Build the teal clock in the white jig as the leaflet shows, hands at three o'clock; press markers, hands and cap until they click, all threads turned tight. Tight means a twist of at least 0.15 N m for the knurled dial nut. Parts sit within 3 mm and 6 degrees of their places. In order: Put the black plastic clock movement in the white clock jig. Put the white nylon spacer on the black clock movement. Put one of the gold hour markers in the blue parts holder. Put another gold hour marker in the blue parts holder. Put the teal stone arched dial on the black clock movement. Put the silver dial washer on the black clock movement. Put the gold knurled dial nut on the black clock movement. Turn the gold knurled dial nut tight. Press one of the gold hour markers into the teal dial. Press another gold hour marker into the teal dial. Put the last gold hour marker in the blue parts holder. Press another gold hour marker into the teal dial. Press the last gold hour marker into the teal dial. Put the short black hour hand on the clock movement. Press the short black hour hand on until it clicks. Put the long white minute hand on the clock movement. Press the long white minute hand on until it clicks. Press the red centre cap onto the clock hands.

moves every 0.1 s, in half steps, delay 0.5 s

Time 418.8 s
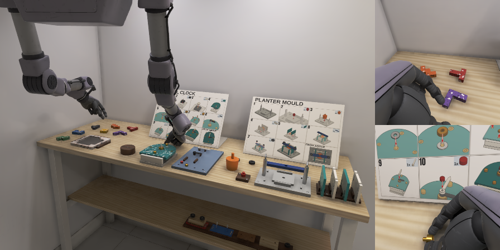C517 R477627581439576523548512587003t516532625i521555626m505543573r489540564l473537558e478533491 L389596600552586497508492401015t515475625i522433625m505457574r489460566l473463559e365537498

R498502499
R498494499m500500497r500501497l500500498
R499482497
R502470492500500496500t502510498i500493498m500500497r500501498l500501498
R507462485499498490500t503507499i500495499m500501498r500501499
R512462468498496480500t503506499m500501500r500501501l500502500
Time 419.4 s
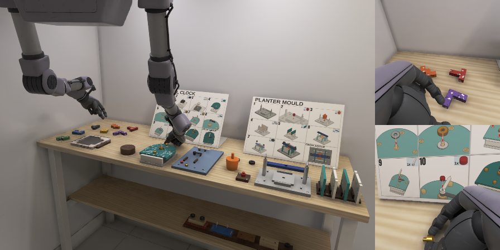C517 R476627581439576523548512587003t516532625i521555625m505543568r489540560l473537555e478533491 L389596600552586497508492401015t515475625i522433625m505457574r489460566l473463559e365537498

R521468454499494471500i499493498m500500502l500501501
R527472444497494466500t502507498i499491497
R528470442496494465500t502508498m500500501
R527472444497494466500t502509497i499490496m500501499r500500499l500500499
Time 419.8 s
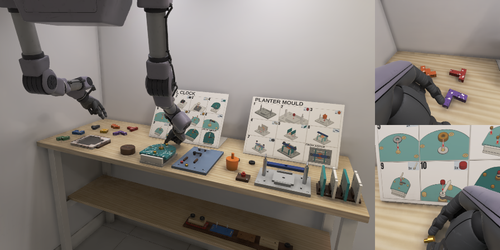C517 R477623580441578522548511587002t514533624i521556626m505543565r488541558l473538553e475536483 L389596600552586497508492401015t515475625i522433625m505457574r489460566l473463559e365537498

R526474445498494464500t502510497i499490496m500501498l500501498
R525476443496494465500m500501497r500501498
R525480443496494465500r500501498
R527490444498494464500t503510497l500500499
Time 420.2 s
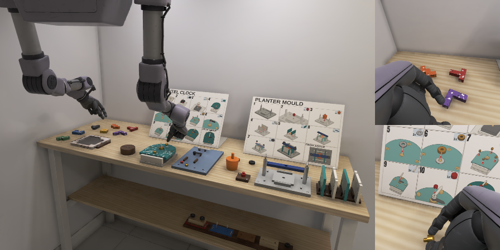C517 R483616570459589518546503589002t515533625i521556626m505544566r488542559l473539554e469538467 L389596600552585497508492401015t515475625i522433625m505457574r489460566l473463559e365537498

R527500444498494464500
R526506441496494465500
R529508440496494465500
R528510442496494465500
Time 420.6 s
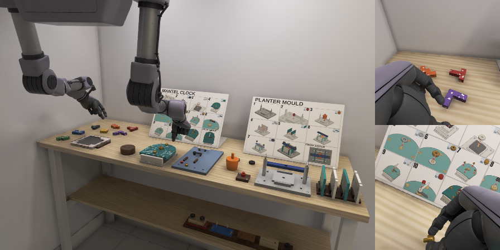C517 R489610558483597514542494591002t515533625i521555626m505545564r488542557l472540552e464538454 L389596600552586497508492401015t515475625i522433625m505457574r489460566l473463559e365537498

R528510442497492463500
R525508443498492464500
R525510443497494466500
R527512444497494466500
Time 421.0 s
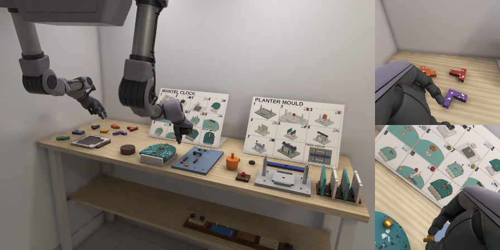C517 R496610545508599512535486592003t515533624i521555626m505545563r488543556l472540551e463536444 L389596600552586497508492401015t515475625i522433625m505457574r489460566l473463559e365537498

R529510445497492466500
R528512442497492466500
R528514442497494466500t502509498i499491497
R527514444497494466500t502508498i499492497
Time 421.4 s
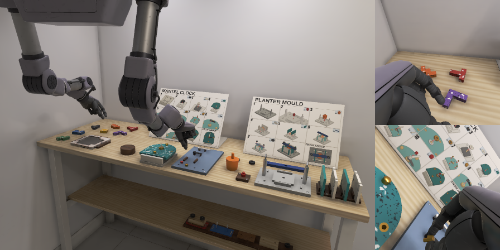C517 R503612532534594510526480594003t515533624i521555626m505545563r488543556l472540551e468533434 L389596600552586497508492401015t515475625i522433625m505457574r489460566l473463559e365537498

R529516445497494466500t502507498i499493497m500500501r500500501l500500501
R525518450496494467500t502506499i499494498m500499502r500499502l500500502
R520518459497496475500m500499503r500499503l500499502
R515524472499498483500l500499502
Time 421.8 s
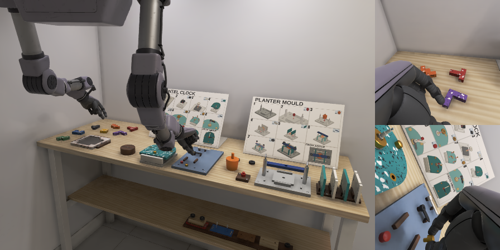C517 R510614520556582510516477596003t515533624i521555626m505545563r488543556l472540551e475531427 L389596600552586497508492401015t515475625i522433625m505457574r489460566l473463559e365537498

R508526486498498492500m500500502r500499502
R503516495
hold
hold
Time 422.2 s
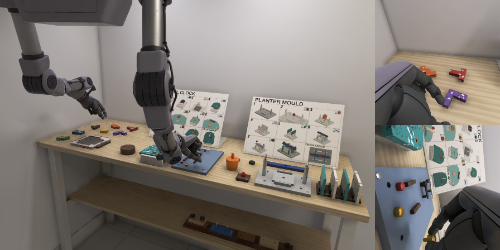C517 R516617508575565512505477597003t516532625i521556626m505544565r488542558l472540553e479530425 L389596600552586497508492401015t515475625i522433625m505457574r489460566l473463559e365537498

hold
R499504502499500502500
R500510500498500503500
R502510501500500504500
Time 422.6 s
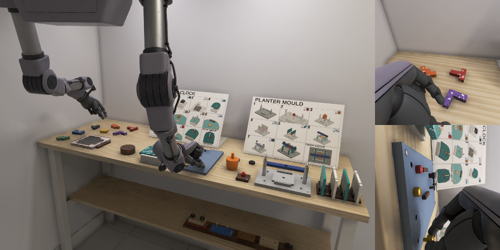C517 R518621506578562512503477597003t516532625i521556626m505544567r488541560l473539554e480531427 L389596600552586497508492401015t515475625i522433625m505457574r489460566l473463559e365537498

R502506501
R500506500
hold
R500502500
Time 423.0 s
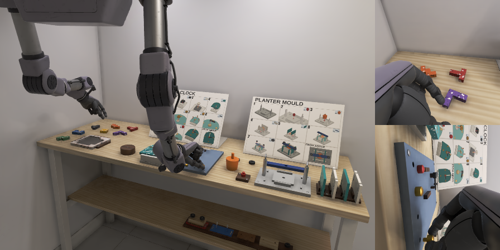C517 R517622506577563511504478597003t516532625i521556626m505544567r488541560l473539554e480531428 L389596600552586497508492401015t515475625i522433625m505457574r489460566l473463559e365537498

R500502500
hold
hold
Rt502505499i500495498m500500501l500500501
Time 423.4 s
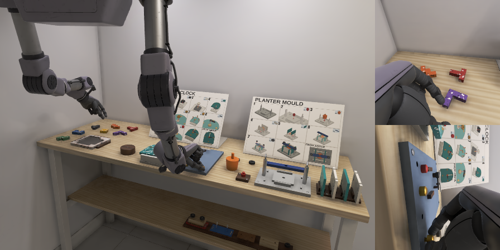C517 R518623506576564511504478597003t516532625i521556626m505544567r488541560l473539554e480532428 L389596600552586497508492401015t515475625i522433625m505457574r489460566l473463559e365537498

Rt501502500i500498500
Rt500499500i500501500m500500499l500500499
Rm500500499l500500499
Rt500498500
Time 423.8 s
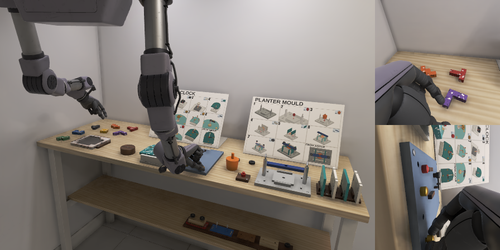C517 R518623506576564511504478597003t515533625i521556626m505544567r488541560l473539554e480532429 L389596600552586497508492401015t515475625i522433625m505457574r489460566l473463559e365537498

Ri500501500
Rt500496500i500503500
Rt501492499i501509499m500500502r500500502l500499502
R500500500t501491499i501508499m500499505r500499504l500499504
Rt501492500i501505500m500500505r500499505l500499505
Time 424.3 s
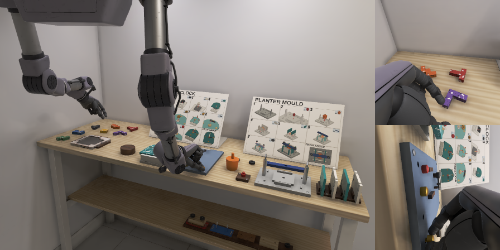C517 R517623506576564511504478597004t515532625i521557626m505544567r488541560l473539553e480532429 L389596600552586497508492401015t515475625i522433625m505457574r489460566l473463559e365537498

Rt501494500i500501500m500500505
Rm500500503r500500502l500500502
Rr500500501l500500501
Rr500500501
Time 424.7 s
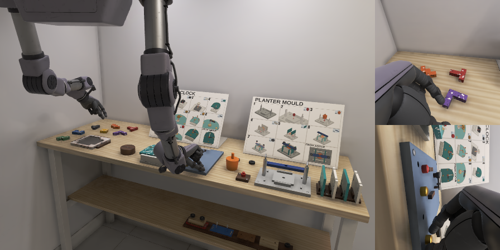C517 R518623506576564511504478597010t515528624i522562626m505544568r489541561l473538554e480532429 L389596600552586497508492401015t515475625i522433625m505457574r489460566l473463559e365537498

Rt501498501
hold
Rt502499501
R500500500t502499501
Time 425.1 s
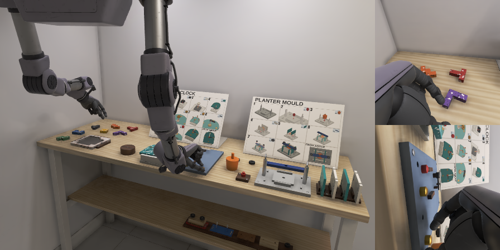C517 R518623506576564511504478597016t515524623i522565626m505543574r489540565l473538559e480532429 L389596600552586497508492401015t515475625i522433625m505457574r489460566l473463559e365537498

R500490500
R500478500t502499501
R500464500t500502500
R500458500t499504500
R500460500t499504500
R500470500
R502482501
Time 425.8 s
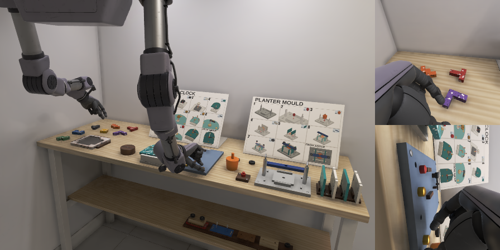C517 R517621506576564511504478597016t516523625i522565626m505543574r489540566l473538559e480531427 L389596600552586497508492401015t515475625i522433625m505457574r489460566l473463559e365537498

hold
hold
hold
hold
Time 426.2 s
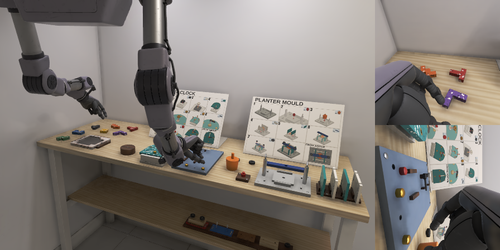C517 R517613506576564511504478597012t515527625i522565626m505543574r489540566l473538559e479528421 L389596600552586497508492401015t515475625i522433625m505457574r489460566l473463559e365537498

Rt499496501i500506502
Rt499484502i502519503
Rt500471501i503531501
Rt500466497i503532497
Rt500475496i502521496
hold
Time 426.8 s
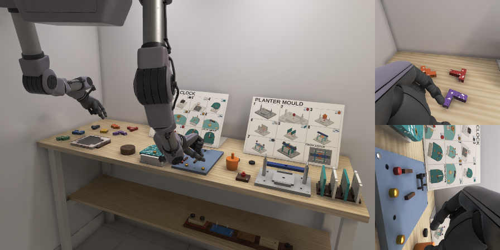C517 R518612506576564511504478597012t515527625i522565626m505543574r489540566l473538559e479528420 L389596600552586497508492401015t515475625i522433625m505457574r489460566l473463559e365537498

hold
hold
B500500499
Rt501500500 B496501490
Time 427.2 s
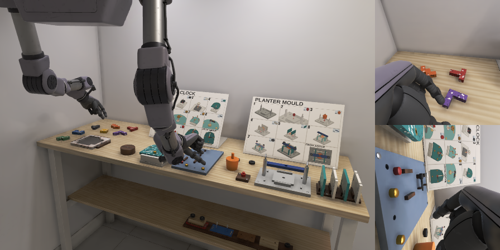C517 R518612506576564511504478597061t515496625i525599626m505543574r489540566l473538559e479528420 L389596600552586497508492401015t515475625i522433625m505457574r489460566l473463559e365537498

B490504473
B483507455
B479509444
B477510439
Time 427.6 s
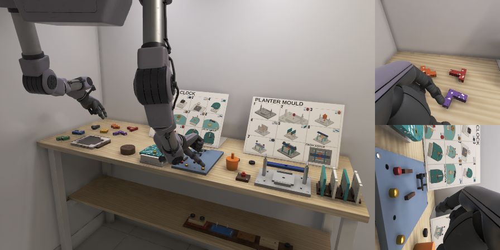C517 R518612506576564511504478597070t514488623i526603625m505543574r489540566l473538559e479528420 L389596600552586497508492401015t515475625i522433625m505457574r489460566l473463559e365537498

R498500499 B479509442
B483507453
B489505469
B496502488
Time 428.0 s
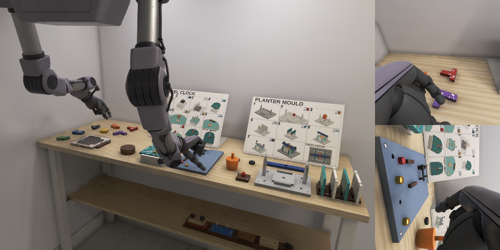C517 R519612492577564504513478597070t515488623i526603625m505543574r489540566l473538559e470528408 L399596598551586492498492400015t515475625i522433625m505457574r489460566l473463559e366537498

hold
hold
hold
hold
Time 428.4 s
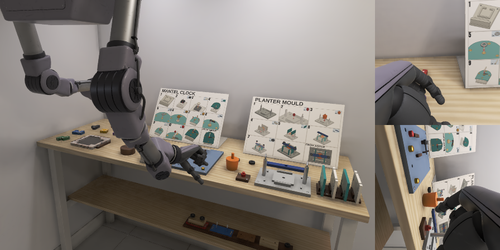C517 R517612467577564492528478593070t515488623i526603625m505543574r489540566l473538559e457528394 L416597591549586484483492402015t515475625i522433625m505457574r489460566l473463559e368537498

hold
hold
hold
hold
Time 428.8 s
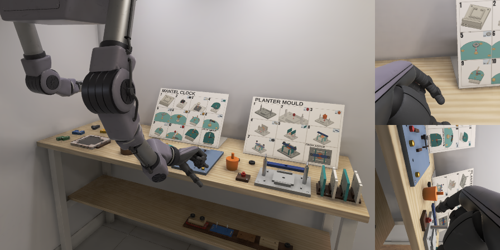C517 R517612467577564491529478593070t515488623i526603625m505543574r489540566l473538559e457528394 L417596591549586484482492402015t515475625i522433625m505457574r489460566l473463559e368537498

hold
R501502505502504504500t500507501i500497500
R502502513505508508500t500511501i500494500
R502504520509512512500t499513501i499491500
R502504524511514516500t499511497i499492499
R502506527512518519500t500511492i499492497
R503506530514520520500t500511488i499491493
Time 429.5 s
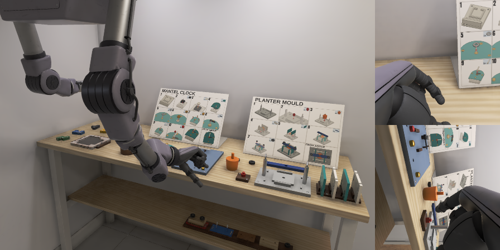C517 R517612467576565491530477593068t515489623i526602626m505543574r489540566l473538559e457528394 L417596591549586484482492402015t515475625i522433625m505457574r489460566l473463559e368537498

R504506533514520520500t501510487i500490489
R503506530514520520500t500510491i499491487
R503506530514520520500t500510495i499491490
R503506530514520520500t500510498i499491495
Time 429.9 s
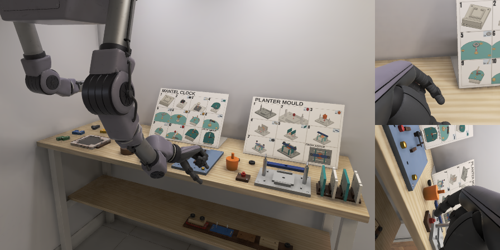C517 R517613472567574489543475587046t515506622i524591625m505543574r489540566l473538559e456530398 L417596591549586484482492402015t515475625i522433625m505457574r489460566l473463559e368537498

R505508531514522520500t500506500i499490499
R505508531514522520500t500503500i499495500
R503508530514520520500i500495500
R503506530514520520500
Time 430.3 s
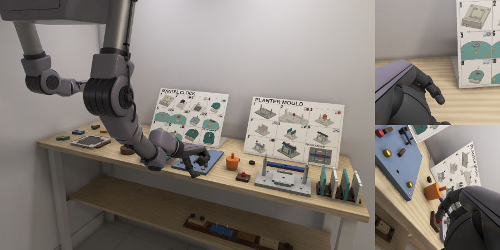C517 R517615478553584488559474576027t515519609i524577611m505543574r489540566l473538559e454532405 L417596591549586484482492402015t515475625i522433625m505457574r489460566l473463559e368537498

R503508530513520522500
R505506531513520522500
R506508529514520520500i500497499m500500499r500500499
R504508528514520520500t500499500i500499500m500500501r500500501
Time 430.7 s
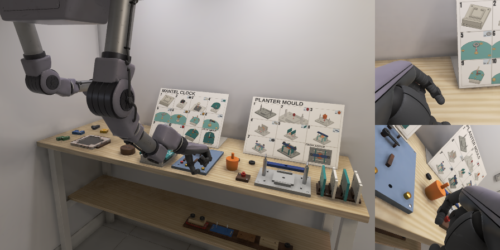C517 R518617485538592490574477563016t515525608i523569610m505543574r489540566l473538559e453535412 L417596591549586484482492402015t515475625i522433625m505457574r489460566l473463559e368537498

R504508528514522520500t500501500r500500501
R503506530514522520500t500502499i500498499m500500499r500500499
R503508530514520520500t500502500i500501500m500501500r500500499
R504508528514518520500m500501500
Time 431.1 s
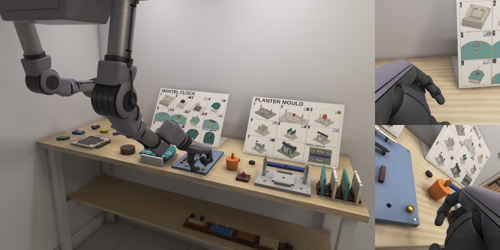C517 R518619492521598496585483549015t515525608i523566609m505543574r489540566l473538559e454536419 L417596591549586484482492402015t515475625i522433625m505457574r489460566l473463559e368537498

R504508524512518519500m500500501r500500501
R504506521511516516500
R501506517509512512500
R502504513507508509500
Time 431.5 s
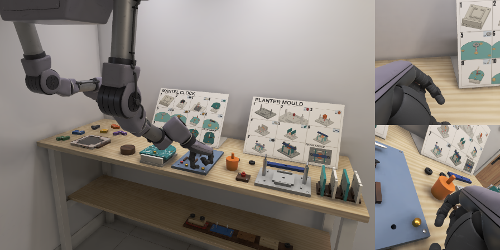C517 R518621498506600504594493534013t515526608i522564609m505544573r489540565l473538559e456538425 L417596591549586484482492402015t515475625i522433625m505457574r489460566l473463559e368537498

R501502505501506505500
hold
R500498500500500500500
R500500500
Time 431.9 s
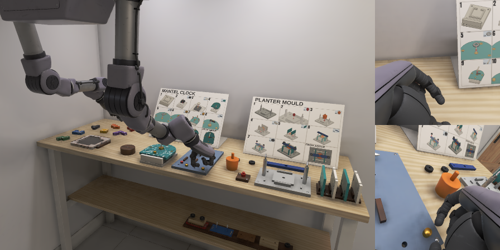C517 R518623504494599513598503522013t515527608i523566609m505544574r489540566l473538559e458538429 L417596591549586484482492402015t515475625i522433625m505457574r489460566l473463559e368537498

hold
hold
R502510504
R506518506
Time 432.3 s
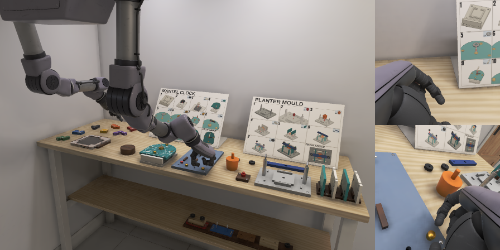C517 R518623504493599514598505520013t515527608i523566609m505544574r489540566l473538559e459538430 L417596591549586484482492402015t515475625i522433625m505457574r489460566l473463559e368537498

R506518506
R503516502
R502516501
R502514501
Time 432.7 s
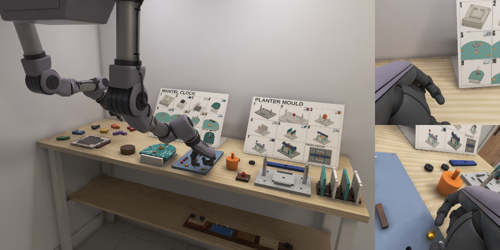C517 R518624504493599514598504520013t515527608i523566609m505544574r489540566l473538559e459538431 L417596591549586484482492402015t515475625i522433625m505457574r489460566l473463559e368537498

R500508500
R498506499500498500500i500501501
hold
Ri500502502
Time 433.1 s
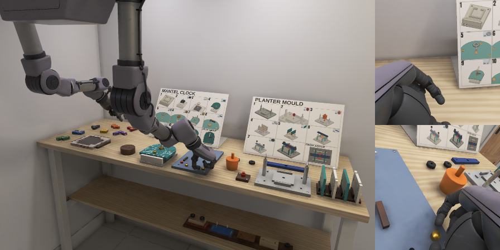C517 R519628505493599514598504520013t515527608i523566609m505544574r489540566l473538559e461539434 L417596591549586484482492402015t515475625i522433625m505457574r489460566l473463559e368537498

hold
R498504496t500500501
hold
Rt500500501i500502502
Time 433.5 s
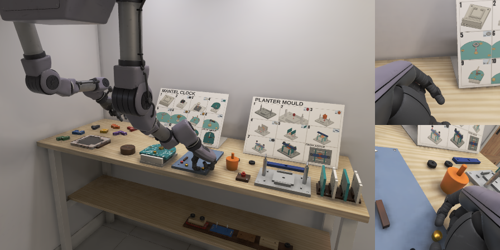C517 R520628505493599514598504521013t515527608i523565609m505544574r489540566l473538559e462538434 L417597591549586484482492402015t515475625i522433625m505457574r489460566l473463559e368537498

Rt500502501i500500502
Rt500505500i500496501
hold
Ri500495500
Rt500497500i500496500
Ri500496500
Ri500496501
Ri500496501
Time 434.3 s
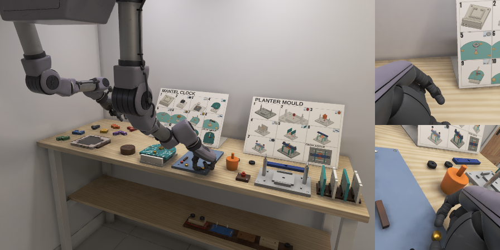C517 R520628505493599514598504521007t516531608i522562609m505544574r489540566l473538559e462539434 L417596591549586484482492402015t515475625i522433625m505457574r489460566l473463559e368537498

Ri500496501
Ri500496500
Ri500496500
Rt500501500i500500501
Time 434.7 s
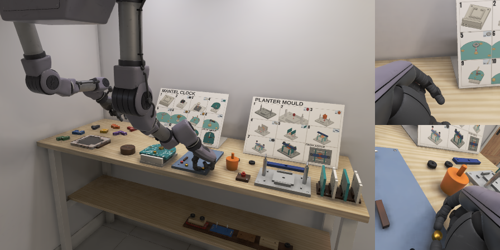C517 R520628505493599514598504521007t516528608i522557609m505544574r489540566l473538559e462539434 L417596591549586484482492402015t515475625i522433625m505457574r489460566l473463559e368537498

Rt500504499i500498499m500500499r500500499
R495506497t501507498i500496497m500500497r500500497l500500498
Rt501507498i500495497
Rt501507498i500494497m500500497r500500497l500500497
Rm500500497r500500497
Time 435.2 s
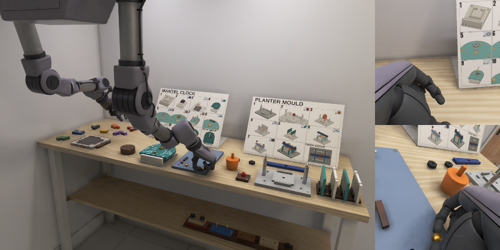C517 R520628505493599514598504521006t515528608i521554609m505544574r489540566l473538559e462539434 L417596591549586484482492402015t515475625i522433625m505457574r489460566l473463559e368537498

Rm500500497l500500498
Rm500500497r500500497l500500498
hold
R497504498m500500497r500501497l500501498
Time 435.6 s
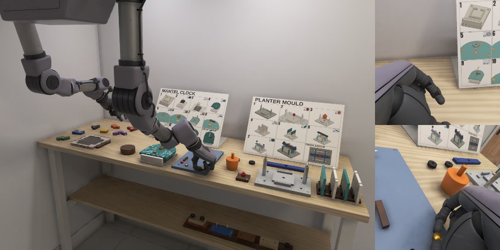C517 R520628505493599514598504521004t516530608i521554609m505544572r489540564l473538557e462539434 L417596591549586484482492402015t515475625i522433625m505457574r489460566l473463559e368537498

R498502499t501504499i500495498
Rt500501500i500498500m500500501r500500501l500499500
Rt500499500i500501500l500499501
hold
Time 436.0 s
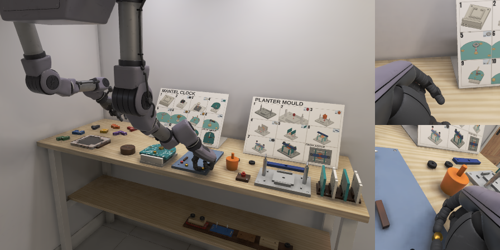C517 R520628505493599514598504521003t515531608i521554609m505544568r489540560l473538555e462539434 L417596591549586484482492402015t515475625i522433625m505457574r489460566l473463559e368537498

Rt500499500i500502500
R500502500t500499500
Rt500496500i500504500
Rt501495500i501509501m500500502r500500502l500500502
